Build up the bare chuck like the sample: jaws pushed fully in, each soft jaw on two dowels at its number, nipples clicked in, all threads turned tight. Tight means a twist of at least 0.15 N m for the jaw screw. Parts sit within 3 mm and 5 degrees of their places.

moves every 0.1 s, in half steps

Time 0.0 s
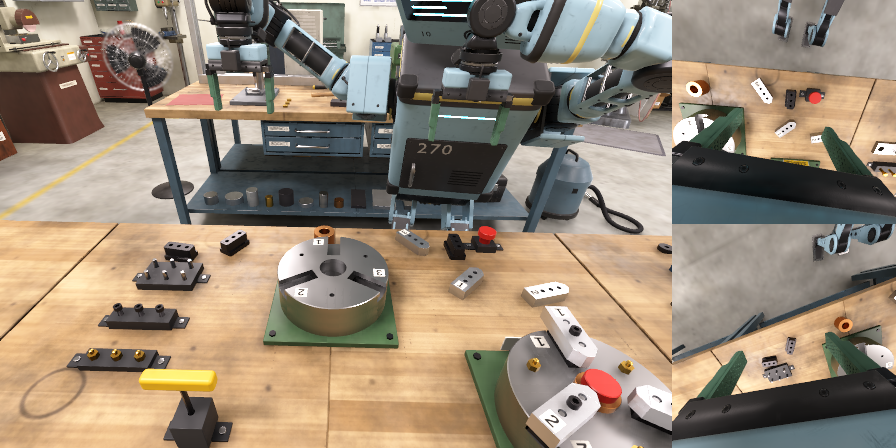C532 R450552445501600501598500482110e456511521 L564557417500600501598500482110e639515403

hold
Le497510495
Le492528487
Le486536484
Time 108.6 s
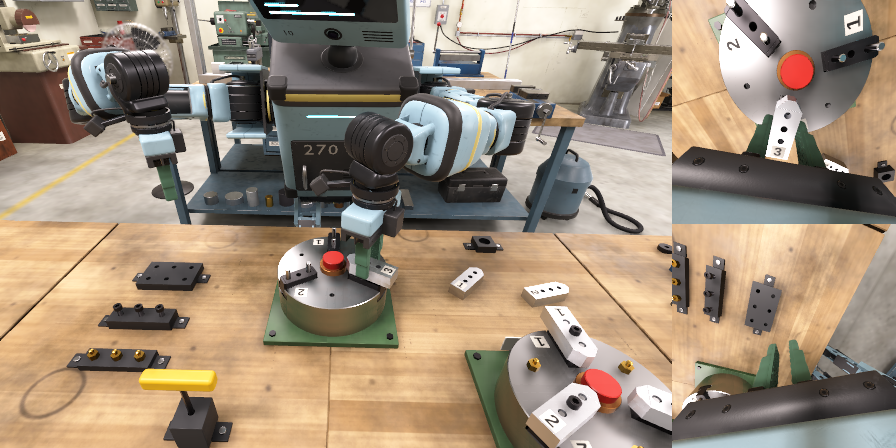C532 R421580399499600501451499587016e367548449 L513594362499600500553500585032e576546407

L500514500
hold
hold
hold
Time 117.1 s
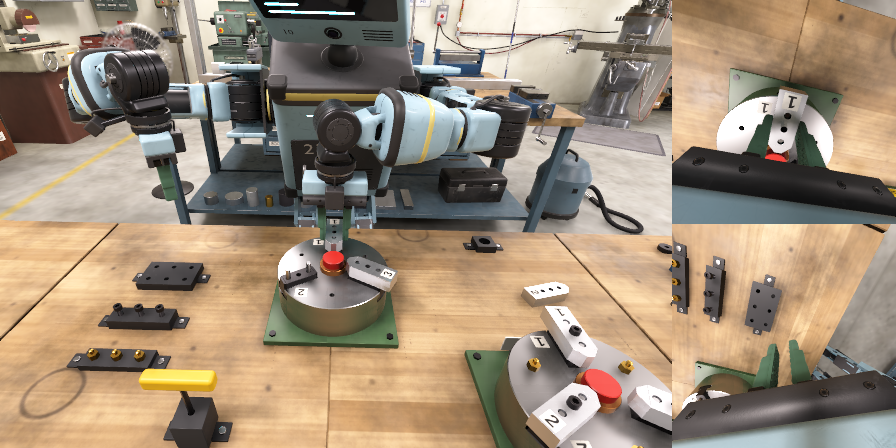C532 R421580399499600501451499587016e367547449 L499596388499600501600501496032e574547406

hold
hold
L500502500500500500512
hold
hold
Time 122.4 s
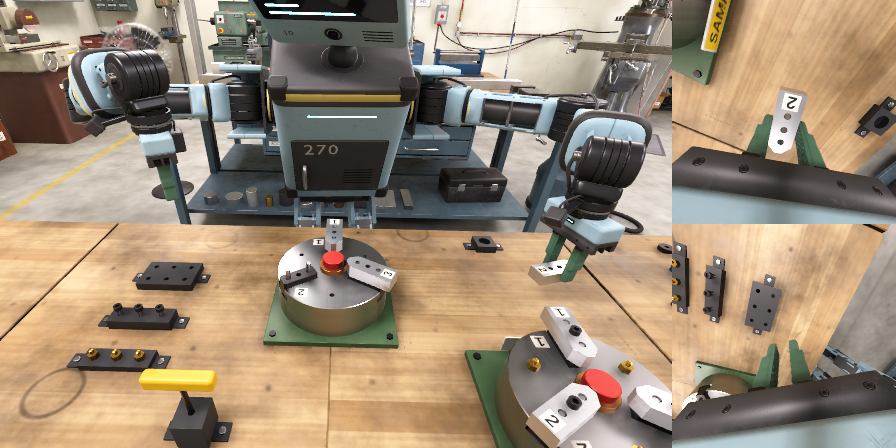C532 R421580399499600501451499587016e367548449 L602604371499600499477501597032e635552440

L406446493502494500500e464474457
L390470493502494500500e455478449
Re500496502 L382482492500492500500e447480446
L382482492498492500500
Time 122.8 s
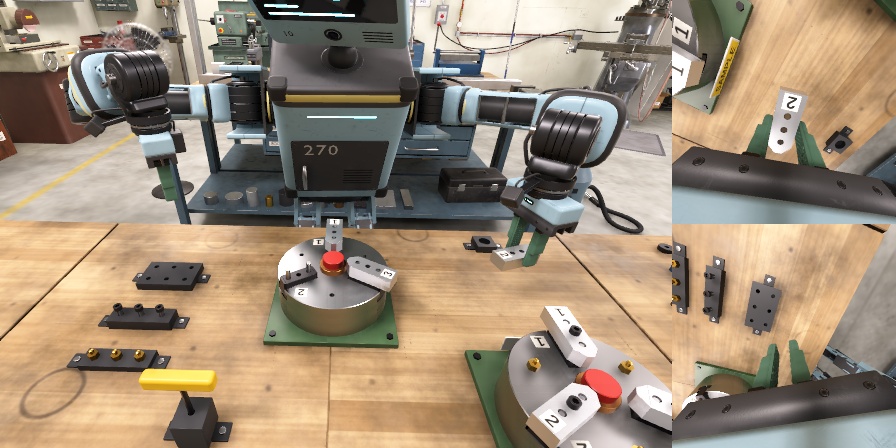C532 R421580399499600501451499587016e367547449 L578593369500600500472500596032e625547430

L382482492500494502500
L384484492500494502500
L382484490500492500500
L384482492500492500500
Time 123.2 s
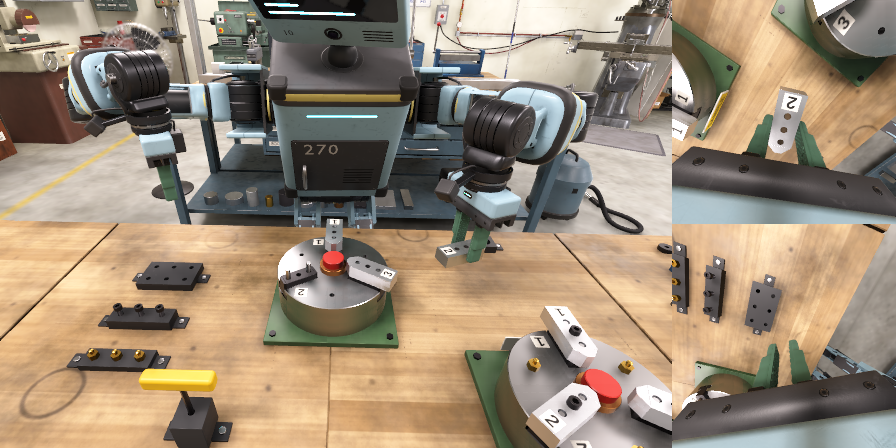C532 R421580399499600501451499587016e367547449 L552589367500600500466500594032e609544418

L384482492500492500500
L384484492498494500500e408482465
L382484492498494502500e403482468
L384482492500492502500e398484478
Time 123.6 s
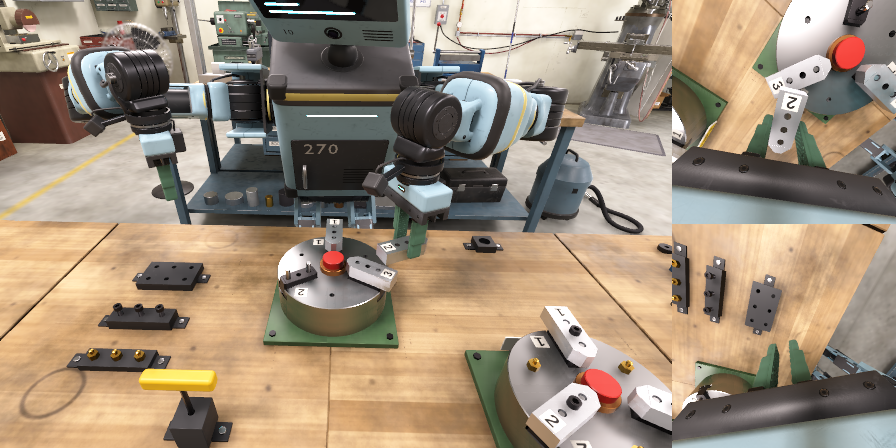C532 R421580399499600501451499587016e367547449 L526586366500600500461500592032e589541410

L384484494500492500500
L384482494498494500500
L384482492498494500500
L388488492500494500500
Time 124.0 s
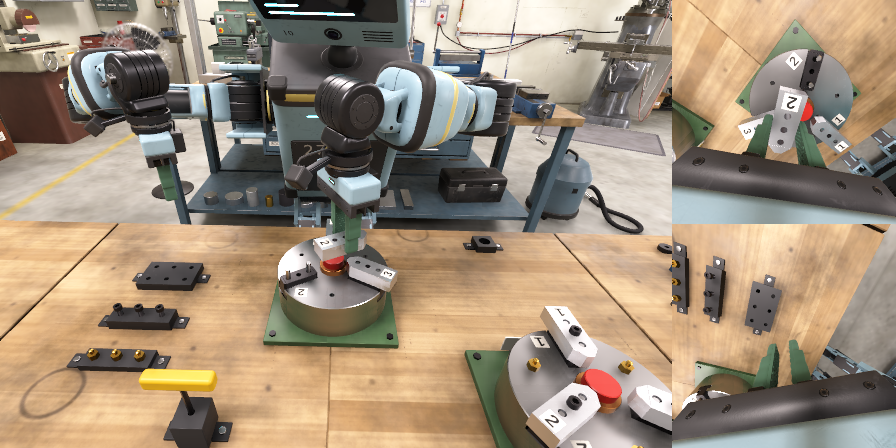C532 R421580399499600501451499587016e367547449 L500582364500600500456500590032e563538408

L406510495500494502500
L430532494498496502500
L462538495
L488532498
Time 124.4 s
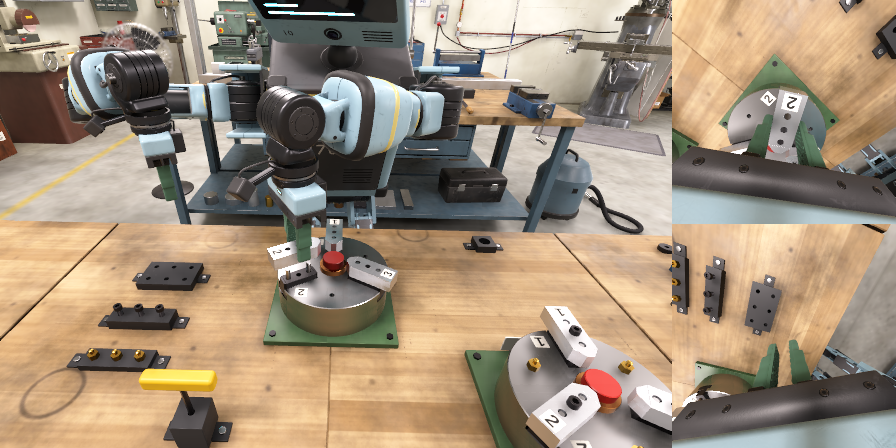C532 R421580399499600501451499587016e367547449 L484587363500600500454500589032e545541410

L498516498500498500500
hold
hold
hold
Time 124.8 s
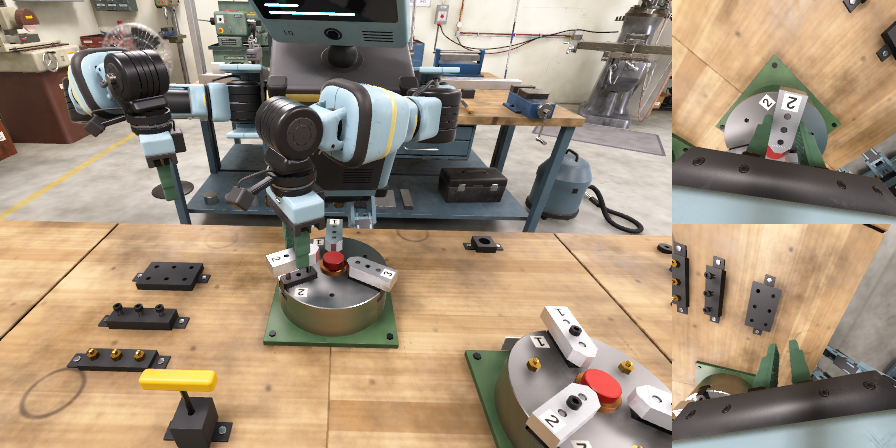C532 R421580399499600501451499587016e367547449 L484589363500600500453500588032e544542410

L502500500
hold
hold
hold
L500502500
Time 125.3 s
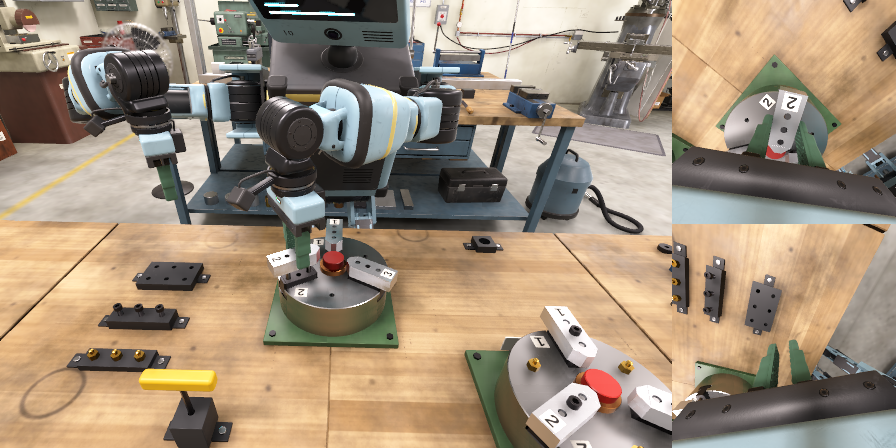C532 R421580399499600501451499587016e367547449 L484589363500600500453500588032e545542410

L500506502
L500508502
L500508500
L500508500
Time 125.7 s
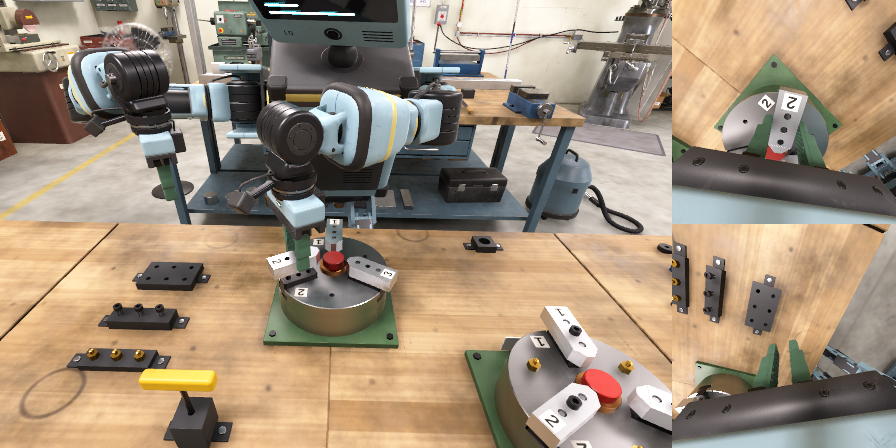C532 R421580399499600501451499587016e367547449 L484591363500600500453500588032e545543410

L500508500
L500506500
hold
hold
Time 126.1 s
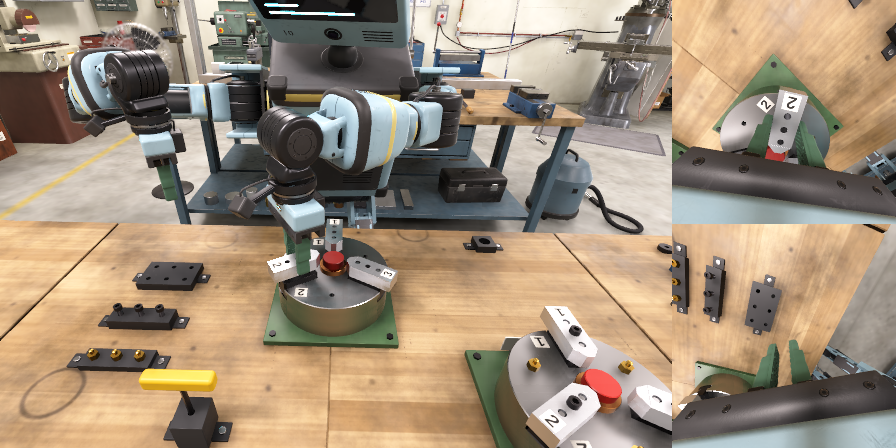C532 R421580399499600501451499587016e367547449 L484592363500600500453500588032e545544409

hold
L500506500
L500514500
L500516500
L500514498
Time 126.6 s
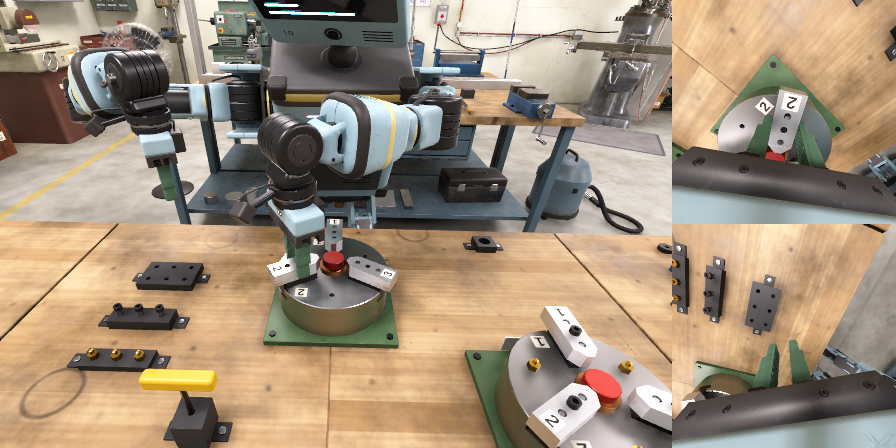C532 R421580399499600501451499587016e367547449 L484595363500600500453500588032e545545409

hold
hold
L500502500500502500512
hold
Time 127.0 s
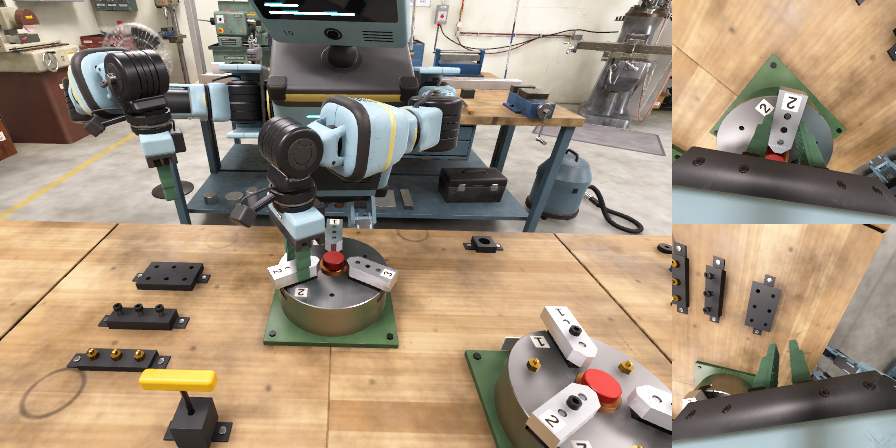C532 R421580399499600501451499587016e367547449 L484596363500600500453500588032e545546409

hold
hold
L500498502
L500486502
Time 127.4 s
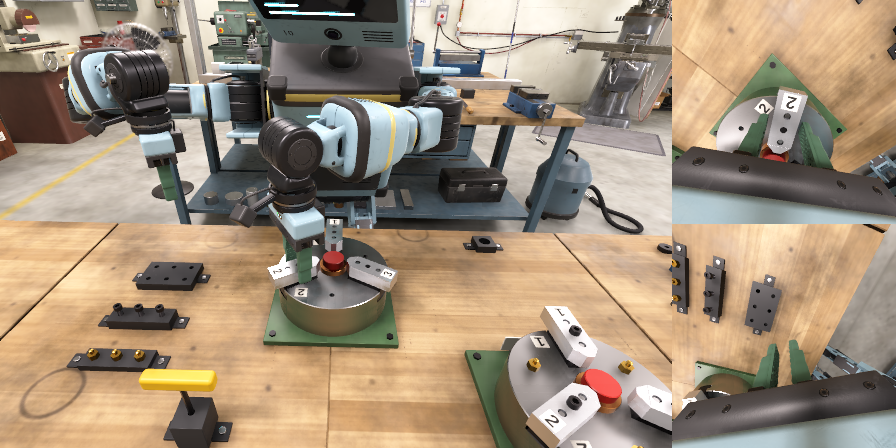C532 R421580399499600501451499587016e367547449 L484596363500600500454500589044e546546409

R500500498500500500510 L506472501
R501504490500504500500 L529462510
R501508476500512500500 L556458520
R504514454500522500500 L585468530
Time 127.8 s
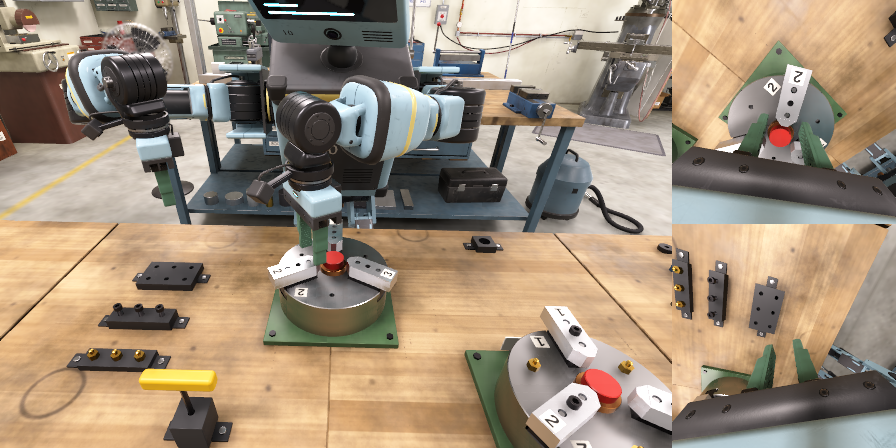C532 R421581397499600501455499589026e367547447 L490588365500600499454501589044e554541408

R505522434500530500500 L604482539
R506528414500540502500e530498448 L613488544
R506532400500548502500e541498439 L615488544
R507534394498552500500e547502436 L615488544
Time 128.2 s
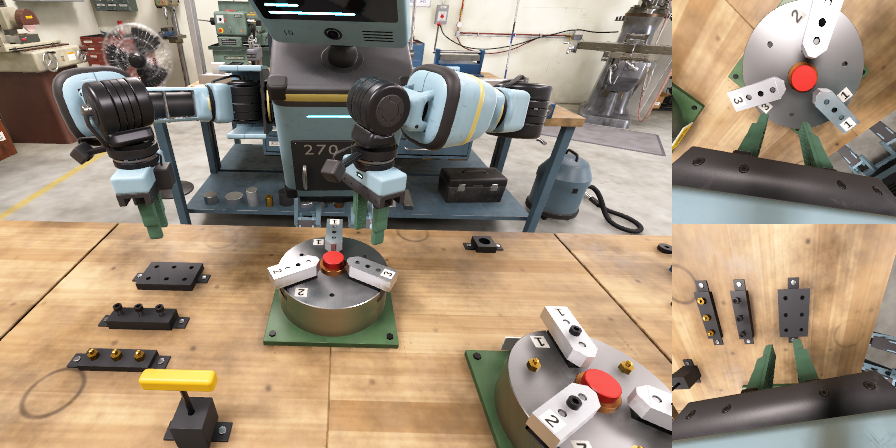C532 R423588376499600501488499599026e374547436 L517584376500600499453501589044e583539409

R507536394498552500500e551508436 L617490547
R505534392498550500500e560508434 L617490547
R505534394498550500500e566510434 L617490545
R506532396498550502500e573506438 L613486544e601498559
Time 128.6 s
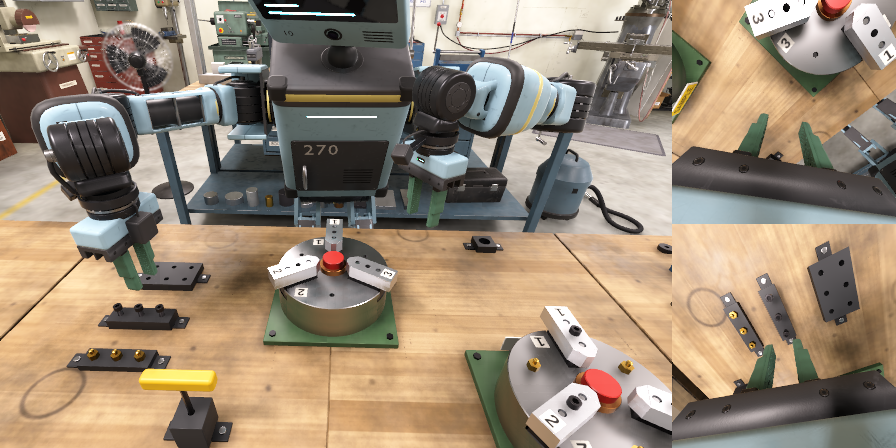C532 R424595352499600501526499596026e387549422 L542582386500600499453500589044e608540418

R506536400498548502500e581508441 L609490544e594500566
R505544418498540500500e573514452 L609490542e591506571
R504556442498528500500 L613490544502500500500e584510578
R501552466498516502500 L615488546
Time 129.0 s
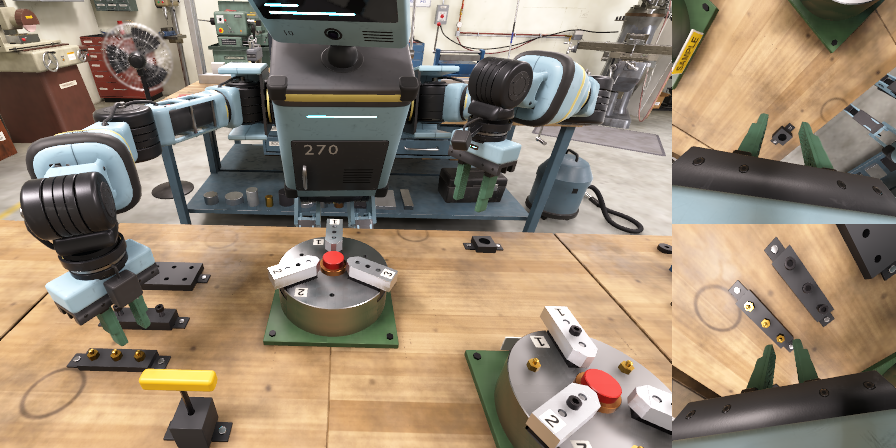C532 R425606336499600501550500586026e403553411 L567580395499600499453500589044e628541434

R500536486 L617488547
R501518496498502500500 L609488544
R500506500 L598490538
L569502526
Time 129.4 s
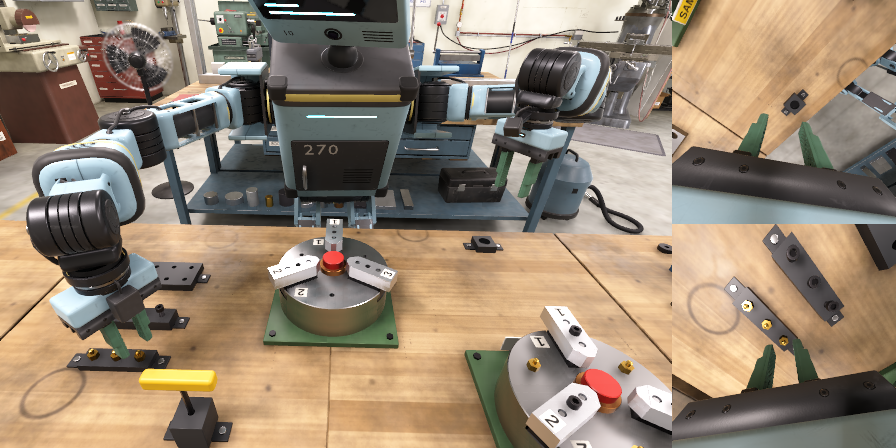C532 R425609336499600500552500585026e405555410 L590577404499600499453500588044e642545454

L537516513
L513516506
hold
hold
